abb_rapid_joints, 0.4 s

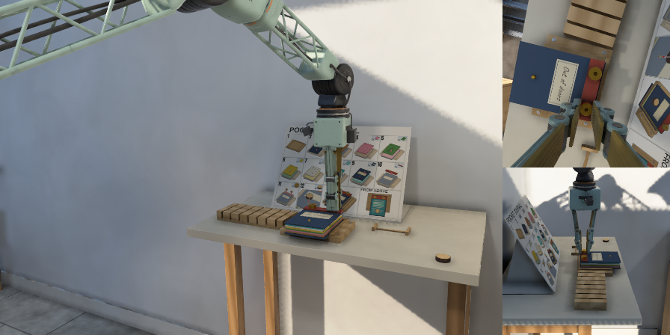R joints 19 64 58 0 58 -115, 1002 -331 80, 0 0 -100, 99 11 0, 20. Torso joints 157. Base. Camera -139 -732 423, 85 50 -19, 50 -87 -4
MoveAbsJ [18.8,64.1,57.8,-0.1,58.2,-114.8], vmax, fine, tool0;
g_MoveTo 20.4;
Set_torso [157.5];
Set_base [0.0,0.0,0.0];

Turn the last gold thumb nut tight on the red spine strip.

MoveAbsJ [18.8,64.1,57.7,-0.1,58.2,-77.0], vmax, fine, tool0;
g_MoveTo 0.0;
Set_base [-0.1,0.0,0.0];
